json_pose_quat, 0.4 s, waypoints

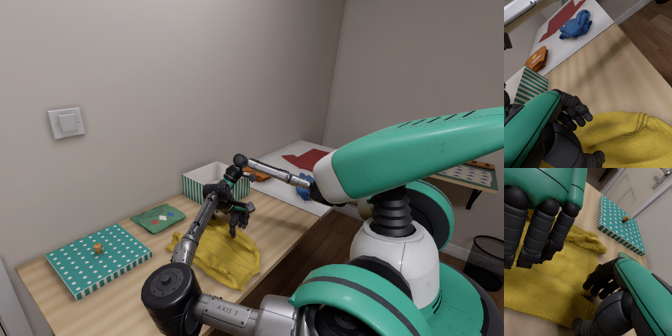R 670 -134 56, 0 0 -100, 25 97 0, 43, tips 15 18 124, 21 76 125, 4 75 125, -12 76 122, -28 78 109. L 535 -86 75, 1 -1 -100, -16 99 -1, 45, tips 15 -17 124, 21 -77 125, 4 -77 125, -13 -77 121, -27 -79 109. Base. Camera 52 498 648, 55 -73 -41, -79 -61 5
{"right": {"position": [0.670, -0.134, 0.056], "rotation": [0.001, -0.126, -0.992, -0.002], "gripper": 0.043, "thumb": [0.015, 0.018, 0.124], "index": [0.021, 0.076, 0.125], "middle": [0.004, 0.075, 0.125], "ring": [-0.012, 0.076, 0.122], "little": [-0.028, 0.078, 0.109]}, "left": {"position": [0.535, -0.086, 0.075], "rotation": [0.007, -0.080, 0.997, -0.005], "gripper": 0.045, "thumb": [0.015, -0.017, 0.124], "index": [0.021, -0.077, 0.125], "middle": [0.004, -0.077, 0.125], "ring": [-0.013, -0.077, 0.121], "little": [-0.027, -0.079, 0.109]}, "base": [0.000, 0.000, 0.000]}

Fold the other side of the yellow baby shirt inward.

{"right": {"position": [0.670, -0.134, 0.055], "rotation": [0.000, -0.126, -0.992, -0.002]}, "left": {"position": [0.521, -0.114, 0.057], "rotation": [0.006, -0.086, 0.996, -0.004], "thumb": [0.015, -0.016, 0.124], "index": [0.021, -0.078, 0.125], "ring": [-0.013, -0.078, 0.121]}}
